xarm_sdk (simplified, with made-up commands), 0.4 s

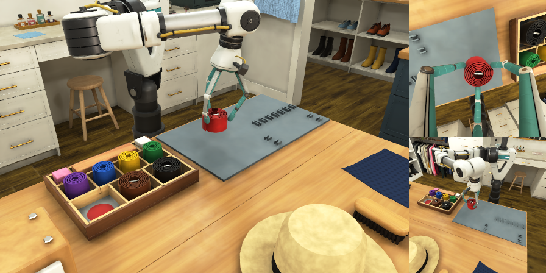R 485 -233 110, -15 -9 -99, -86 -48 17, 71, tips 0 -41 199, 36 21 199, -37 22 199. Base. Camera 937 -999 543, -47 73 -49, 84 54 -1
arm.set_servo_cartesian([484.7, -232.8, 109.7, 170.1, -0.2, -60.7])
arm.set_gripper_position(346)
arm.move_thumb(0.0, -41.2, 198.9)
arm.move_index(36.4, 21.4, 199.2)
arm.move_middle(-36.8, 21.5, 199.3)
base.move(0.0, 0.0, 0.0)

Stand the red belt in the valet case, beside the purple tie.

arm.set_servo_cartesian([464.7, -342.7, 123.9, 169.9, -0.1, -60.7])
arm.set_gripper_position(273)
arm.move_thumb(0.0, -31.0, 197.4)
arm.move_index(22.3, 13.1, 196.6)
arm.move_middle(-22.4, 12.9, 196.6)
base.move(0.0, -0.2, 0.0)
